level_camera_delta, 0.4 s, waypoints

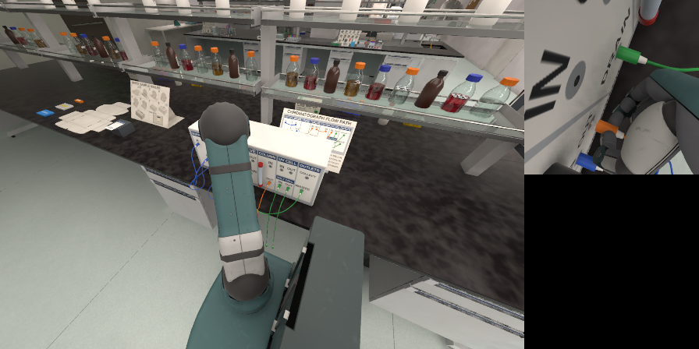R -147 656 664, -47 50 73, 49 83 -25, 1, tips 18 35 106, 19 57 108, 6 45 63. Base. Head -66 46. Camera 1559, 0 72 70, 100 0 0

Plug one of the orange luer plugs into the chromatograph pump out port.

R503499509505502502499t503517490i504484489m500500500 B500500500 E501500
